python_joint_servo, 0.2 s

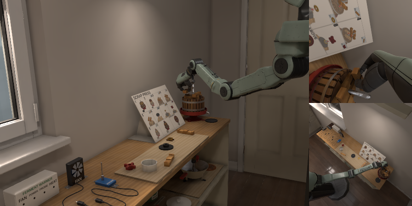R joints 13 60 57 -3 -66 -50, 917 -227 1022, 24 -58 -78, 92 40 -1, 9, tips 19 37 148, 21 77 150, 8 54 76, -13 52 67. Torso joints 542. Camera -533 1279 1408, 75 -63 -22, -65 -76 -4
arm.servo_j([0.227, 1.056, 0.995, -0.058, -1.160, -0.876])
arm.gripper.move(0.009)
arm.move_thumb(0.019, 0.037, 0.148)
arm.move_index(0.021, 0.077, 0.150)
arm.move_middle(0.008, 0.054, 0.076)
arm.move_ring(-0.013, 0.052, 0.067)
torso.move(0.542)

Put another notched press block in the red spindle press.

arm.servo_j([0.256, 1.083, 0.915, -0.029, -1.096, -0.900])
arm.gripper.move(0.000)
arm.move_thumb(0.021, 0.054, 0.143)
arm.move_index(0.023, 0.060, 0.145)
